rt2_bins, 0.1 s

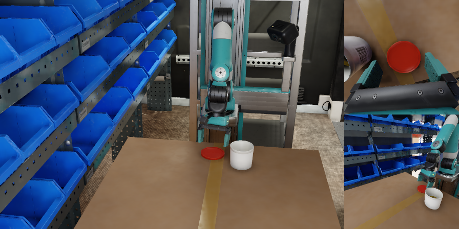R 563 -100 681, 27 -5 -96, -21 -98 0, 94. Camera 2025 8 1454, -90 -17 -41, -18 98 -1

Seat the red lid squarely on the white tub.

0 128 128 128 128 128 128 1
